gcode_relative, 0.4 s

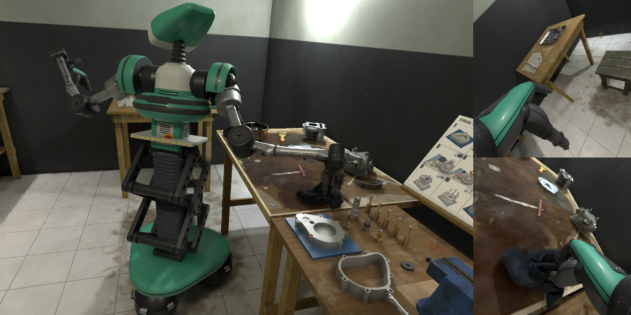R -86 -677 40, 2 0 -100, 99 -10 2, 1, tips 14 36 125, 22 51 126, 4 53 126, -13 47 121, -28 49 109. L 242 677 227, 0 0 -100, -100 0 0, 96, tips 15 12 123, 21 -106 124, 4 -106 125, -13 -107 122, -28 -104 102. Base. Camera -1135 -585 581, 89 22 -39, 27 -96 6

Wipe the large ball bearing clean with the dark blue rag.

T1 G91 G1 X33.5 Y-5.8 Z0.0 A0.0 B0.0 C0.0 S0.0
